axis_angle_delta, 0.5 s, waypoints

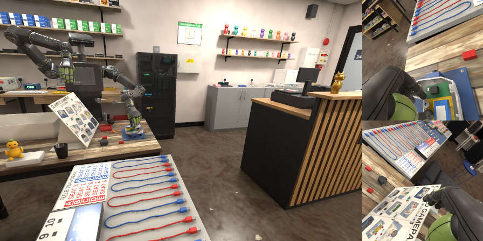R 424 -44 1107, 0 0 -100, 100 0 0, 96, tips 15 -12 123, 21 106 124, 4 106 125, -13 107 122, -28 104 102. L 598 307 805, 0 0 -100, -93 -35 0, 10, tips 15 -30 124, 15 -65 126, 7 -44 74, -9 -40 66, -21 -39 60. Base. Camera 1747 137 1244, -86 40 -32, 41 91 4

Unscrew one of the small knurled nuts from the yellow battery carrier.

right position: 0.0 0.0 0.0
left position: 0.3 0.4 -0.1; rotation: 0.00 0.01 -1.00 42.3; gripper: 0.9; thumb: 0.0 -0.1 0.0; index: 0.0 0.2 -0.1; middle: 0.0 0.0 0.0; ring: 0.0 0.0 -0.1; little: 0.0 0.0 0.0
